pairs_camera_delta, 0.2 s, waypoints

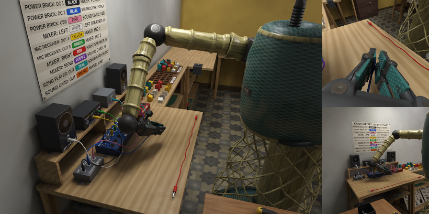R -6 115 1233, 61 17 77, 53 63 -56, 10. Base. Camera 762, 2 -89 -46

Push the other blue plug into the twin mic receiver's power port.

position x=-20 y=-13 z=-18 rotation rx=+5.5 ry=-6.5 rz=+15.9 grip=-4 | base forward=+0 left=+0 turn_left=+0.0
